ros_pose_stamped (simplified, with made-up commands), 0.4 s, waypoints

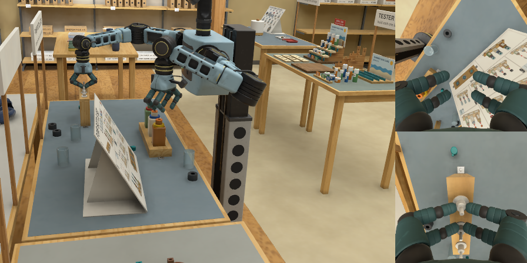R 545 -299 136, 0 0 -100, -100 -1 0, 11, tips 19 -13 108, 19 14 108, -19 11 107, -19 -11 107. L 289 408 250, 0 0 -100, 75 66 0, 33, tips 19 25 109, 19 -25 109, -19 -24 109, -19 25 109. Base. Camera 549 1826 728, -24 -90 -35, -97 24 5
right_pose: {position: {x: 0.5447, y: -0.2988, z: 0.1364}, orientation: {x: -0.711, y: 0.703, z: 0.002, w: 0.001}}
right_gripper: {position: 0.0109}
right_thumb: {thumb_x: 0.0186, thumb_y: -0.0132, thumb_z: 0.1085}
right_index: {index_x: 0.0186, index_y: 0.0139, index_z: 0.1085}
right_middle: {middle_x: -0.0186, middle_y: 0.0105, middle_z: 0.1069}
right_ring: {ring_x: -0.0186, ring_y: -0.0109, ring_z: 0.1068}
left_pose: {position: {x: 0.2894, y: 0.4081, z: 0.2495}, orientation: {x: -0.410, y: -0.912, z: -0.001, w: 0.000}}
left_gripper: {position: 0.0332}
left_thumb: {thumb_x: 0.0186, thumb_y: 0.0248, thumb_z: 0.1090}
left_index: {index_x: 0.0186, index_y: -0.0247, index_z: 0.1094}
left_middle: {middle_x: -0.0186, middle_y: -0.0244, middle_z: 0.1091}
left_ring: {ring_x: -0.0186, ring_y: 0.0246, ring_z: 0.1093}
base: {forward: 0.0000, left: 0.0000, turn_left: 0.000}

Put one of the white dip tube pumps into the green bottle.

right_pose: {position: {x: 0.5328, y: -0.2870, z: 0.2888}, orientation: {x: -0.711, y: 0.703, z: 0.002, w: 0.001}}
right_gripper: {position: 0.0000}
right_thumb: {thumb_x: 0.0186, thumb_y: -0.0115, thumb_z: 0.1073}
right_index: {index_x: 0.0186, index_y: 0.0107, index_z: 0.1063}
right_middle: {middle_x: -0.0186, middle_y: 0.0110, middle_z: 0.1067}
right_ring: {ring_x: -0.0186, ring_y: -0.0099, ring_z: 0.1068}
left_pose: {position: {x: 0.2893, y: 0.4082, z: 0.2496}, orientation: {x: -0.410, y: -0.912, z: -0.001, w: 0.000}}
left_gripper: {position: 0.0335}
left_thumb: {thumb_x: 0.0186, thumb_y: 0.0249, thumb_z: 0.1090}
left_index: {index_x: 0.0186, index_y: -0.0245, index_z: 0.1093}
left_middle: {middle_x: -0.0186, middle_y: -0.0239, middle_z: 0.1094}
left_ring: {ring_x: -0.0186, ring_y: 0.0248, ring_z: 0.1094}
